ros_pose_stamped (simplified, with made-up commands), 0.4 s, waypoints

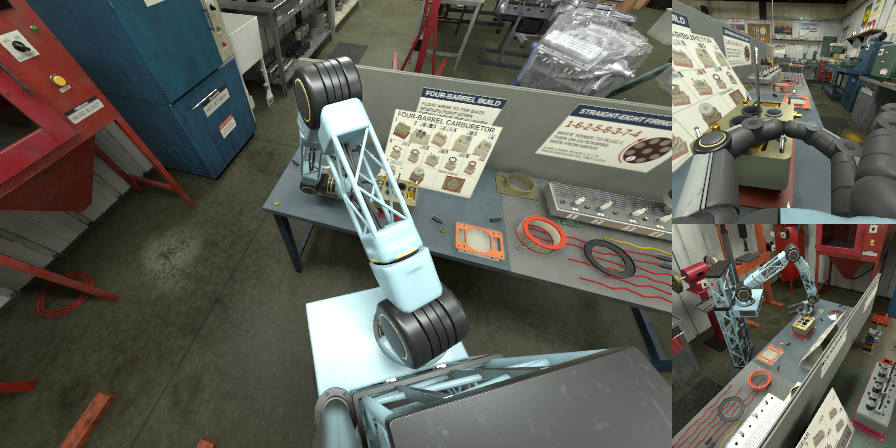R 547 -107 949, -40 -91 0, -91 40 0, 0, tips 0 -13 159, 30 122 159, 0 9 161, -30 122 160. Base. Camera 9 188 1614, 54 -12 -83, -22 -98 0
pose: {position: {x: 0.5467, y: -0.1074, z: 0.9488}, orientation: {x: 0.387, y: -0.594, z: 0.385, w: 0.591}}
gripper: {position: 0.0000}
thumb: {thumb_x: 0.0000, thumb_y: -0.0129, thumb_z: 0.1586}
index: {index_x: 0.0303, index_y: 0.1222, index_z: 0.1593}
middle: {middle_x: 0.0000, middle_y: 0.0088, middle_z: 0.1606}
ring: {ring_x: -0.0303, ring_y: 0.1216, ring_z: 0.1598}
base: {forward: 0.0000, left: 0.0000, turn_left: 0.000}

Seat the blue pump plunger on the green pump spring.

pose: {position: {x: 0.5464, y: -0.1074, z: 0.9482}, orientation: {x: 0.386, y: -0.594, z: 0.385, w: 0.591}}
thumb: {thumb_x: 0.0000, thumb_y: -0.0103, thumb_z: 0.1553}
index: {index_x: 0.0303, index_y: 0.1144, index_z: 0.1656}
middle: {middle_x: 0.0000, middle_y: 0.0000, middle_z: 0.1560}
ring: {ring_x: -0.0303, ring_y: 0.1142, ring_z: 0.1657}
base: {forward: 0.0003, left: 0.0000, turn_left: 0.000}
